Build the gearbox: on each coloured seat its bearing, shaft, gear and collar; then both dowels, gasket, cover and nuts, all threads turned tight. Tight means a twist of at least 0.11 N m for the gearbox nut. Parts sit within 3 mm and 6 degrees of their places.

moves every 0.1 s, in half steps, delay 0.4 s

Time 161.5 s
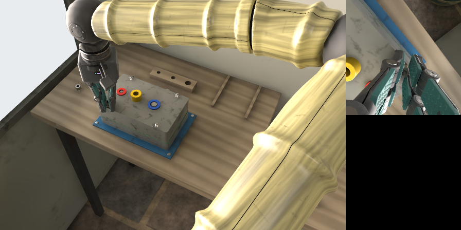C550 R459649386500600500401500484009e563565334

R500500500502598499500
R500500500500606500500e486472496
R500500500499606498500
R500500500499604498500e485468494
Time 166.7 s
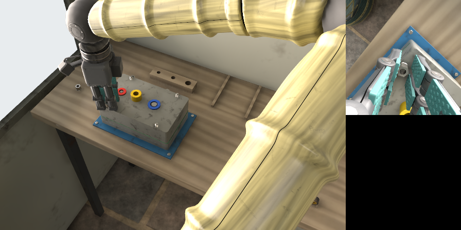C550 R459649386500600500492500600018e557551331

R500500500498394501500
R498500501498394501500e513534506
R500500500501394502500
R500500500501394502500e512530504
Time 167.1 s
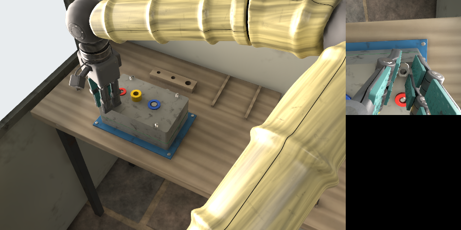C550 R459649386500600500423500564018e561558333

R500500500500402500482
R498500501500442500500
R497500499500480500500
hold
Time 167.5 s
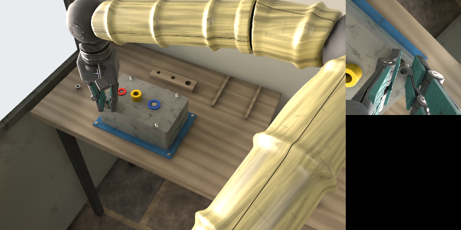C550 R459649386500600500400500490018e563565334

R500500500500510500500e500502500
R500500500500548500500e497494499
R500500500500586500500e491484499
R500500500500602500500
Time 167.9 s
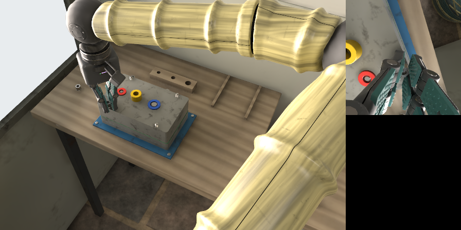C550 R459649386500600500410500456009e564568334

R500500500499604498500e488472496
R500500500499604498500
R500500500499606498500e488470496
R500500500501606497500e488472496
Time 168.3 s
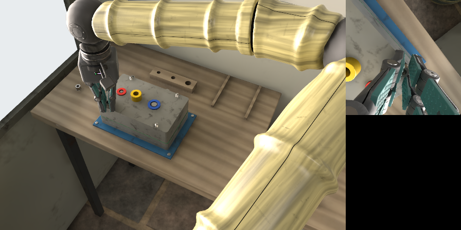C550 R459649386500600500400500497009e564566334

R500500500501604497500
R500500500501604497500e482466496
R498500501501606497500
R500500500500606500500e481466494
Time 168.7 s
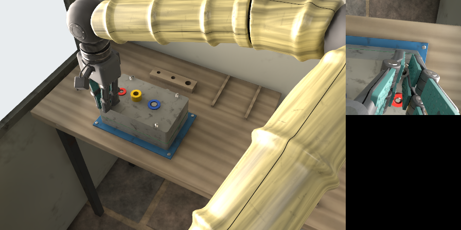C550 R459649386500600500434500575009e561559333

R500500500500606500500
R501500502500608500500e478464493
R500500500501610497500e476460491
R500498500501610497500
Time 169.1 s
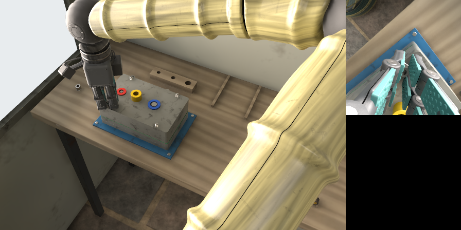C550 R459649386500600500496500600009e558553332

R501498502499608498500e469454489
R501498502499608498500e468456492
R500498500501610497500e463452489
R500498500501612497500
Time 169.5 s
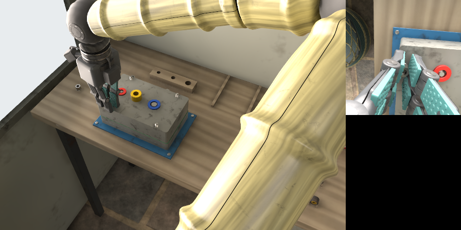C550 R459649386500600500576500564009e552542329

R500498500501614497500e451444485
R500498500499616498500
R500498500499612498500e442446484
R500498500501576497500
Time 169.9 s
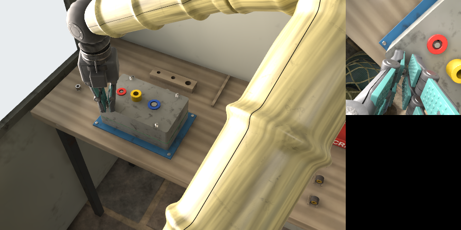C550 R459649386499600500599501489009e545532327

R500498500501532497500
hold
hold
R500498500500502500510
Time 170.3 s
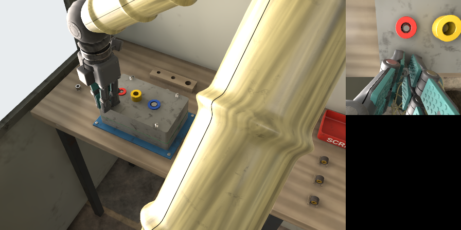C550 R458649386500600500566500425010e534522324

R500498500500502500509
hold
hold
R498494501500498500500
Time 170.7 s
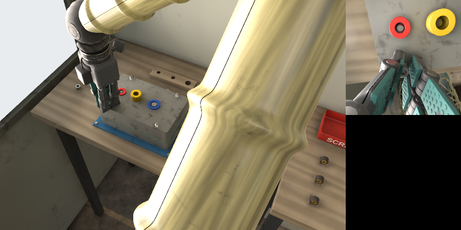C550 R459649386500600500564500423013e533521323

R497476503500492500500
R488462515500472500500e515508499
R468462536500436500500e515534526
R450478559498406501500e505556553
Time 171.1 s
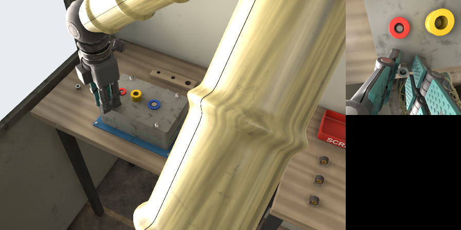C550 R459648386500600500563500423019e533521323

R440498571498394501500e490570571
R436512572500390500503e480576579
R436520572501390502500e473576577
R438526572501392502500e469578572
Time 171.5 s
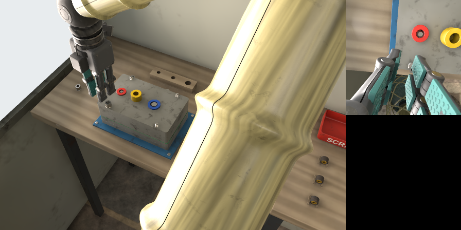C550 R453641393500600500590500456019e536527328

R441530569501396502500e466578567
R442532564501398502500e464576561
R450534553503410501500e466566550
R465538539503426501500e475556538
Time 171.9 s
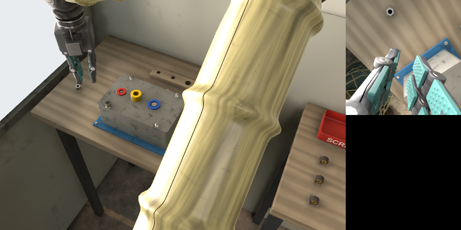C550 R441643407500600499597500525022e532539340

R480536522503452501500e485540524
R492532509e494524513
R498520501
hold
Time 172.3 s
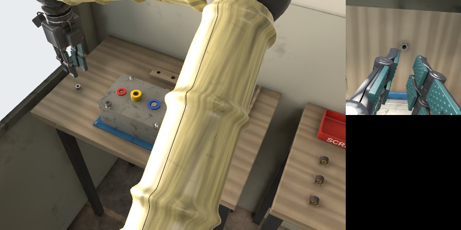C550 R430651420500600500553500585022e523558355

R500500500500500500500
hold
R499502498
R498524494
